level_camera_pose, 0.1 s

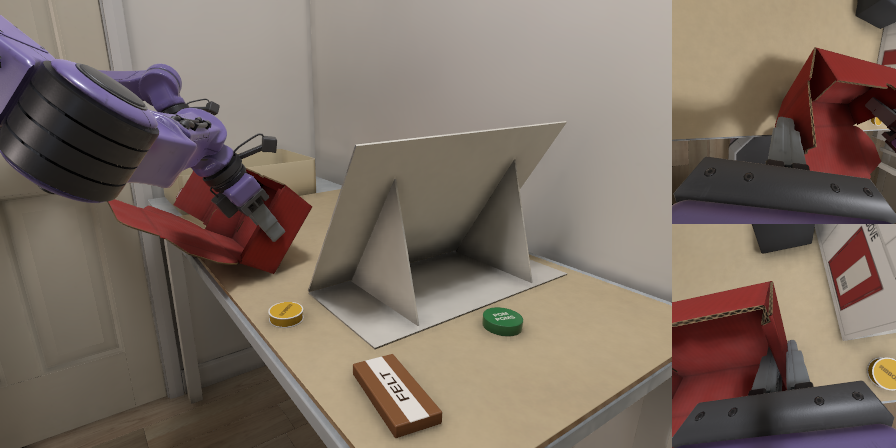R -120 258 751, 47 83 29, 52 0 -85, 13. L -297 197 966, 39 91 -16, 41 -32 -86, 0. Base. Camera 1112, -1 31 95, 100 2 0
R470564438547583529552500415013 L426549491539591484541468414000 B500500500

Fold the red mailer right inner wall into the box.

R470565438529594518551501414000 L429547483528594479538469413015
